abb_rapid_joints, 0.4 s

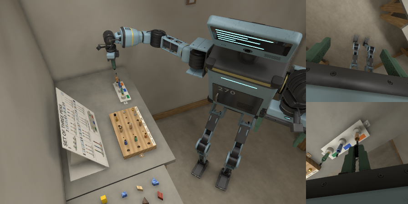R joints 119 112 -83 70 -94 98 -164, 173 -796 177, 0 0 -100, -85 -53 0, 8. L joints 142 34 -79 86 -68 116 -120, 484 193 412, 0 0 -100, 0 -100 0, 110. Torso joints 412. Base. Camera 1069 91 988, -61 -40 -68, -53 85 -2
T_ROB_R: MoveAbsJ [118.6,111.8,-83.3,70.4,-93.8,98.4,-164.0], vmax, fine, tool0;
T_ROB_R: g_MoveTo 8.3;
T_ROB_L: MoveAbsJ [141.9,34.1,-78.8,86.5,-68.0,115.7,-120.3], vmax, fine, tool0;
T_ROB_L: g_MoveTo 110.0;
Set_torso [411.8];
Set_base [0.0,0.0,0.0];

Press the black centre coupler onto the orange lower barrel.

T_ROB_R: MoveAbsJ [121.0,112.3,-85.3,71.6,-94.7,98.3,-163.4], vmax, fine, tool0;
T_ROB_R: g_MoveTo 0.0;
Set_base [0.0,-0.1,0.0];
